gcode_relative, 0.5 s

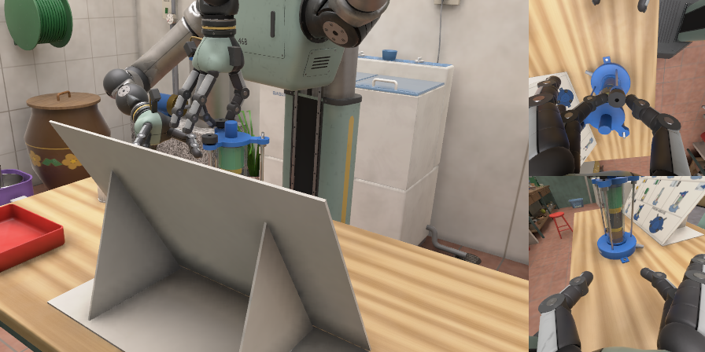R 433 93 95, 6 94 -35, 100 -6 0, 70, tips 0 -45 145, 23 101 130, 0 43 147, -23 102 129. L 429 245 210, -1 0 -100, -100 2 1, 24, tips 0 22 144, 23 -84 142, 0 -20 146, -23 -85 142. Camera 969 977 438, -62 -70 -35, -75 66 2

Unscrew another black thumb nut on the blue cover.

T1 G91 G1 X0.0 Y-0.5 Z0.0
T2 G91 G1 X0.5 Y0.1 Z0.7 A-0.1 B0.1 C-47.7 S30.6
T2 M100 (thumb) 0.0 5.0 -0.6
T2 M100 (middle) 0.0 -3.4 0.4
